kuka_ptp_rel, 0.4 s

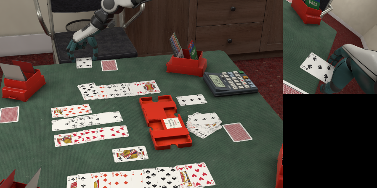R joints 46 88 45 33 -27 33 -34, 1028 -541 5, 3 0 -100, 100 -4 3, 64, tips 16 8 124, 23 87 125, 7 86 125, -10 40 66. Camera 1093 1008 735, -16 -85 -50, -98 19 0

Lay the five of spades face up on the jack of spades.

GRIP(50.4)
SET_thumb({thumb_x -0.5, thumb_y 4.9, thumb_z 0.0})
SET_index({index_x 0.0, index_y -6.5, index_z 0.0})
SET_middle({middle_x -0.1, middle_y -6.8, middle_z 0.1})
